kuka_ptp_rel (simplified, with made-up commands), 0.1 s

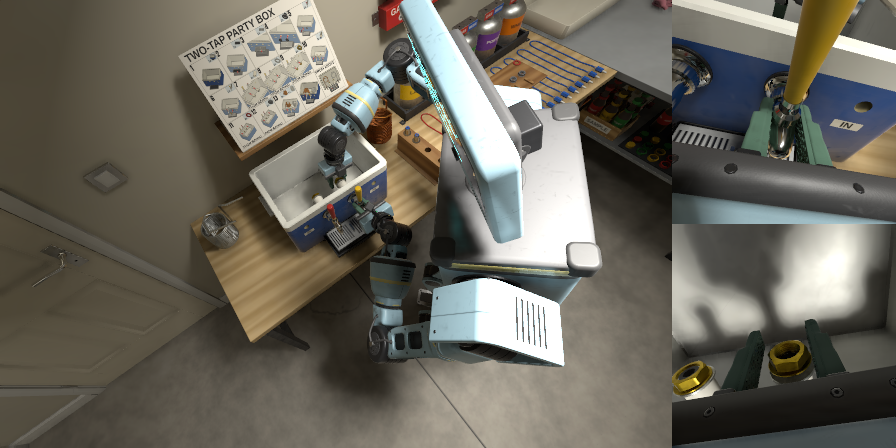R joints 110 47 -114 105 89 -65 -78, 465 -237 146, 7 6 -100, -70 -71 -9, 42. L joints 44 11 -78 117 -16 -61 -129, 363 -143 163, 68 -63 -36, -68 -73 0, 23. Torso joints 496. Base. Camera 175 386 1079, 24 -42 -87, -96 -22 -16

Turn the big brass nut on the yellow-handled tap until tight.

R: PTP_REL {A1 -1.62, A2 3.69, A3 0.65, A4 2.83, A5 -4.32, A6 6.27, A7 0.92}
L: PTP_REL {A1 0.01, A2 0.05, A3 0.02, A4 0.03, A5 0.03, A6 0.03, A7 0.01}
L: GRIP(0.0)
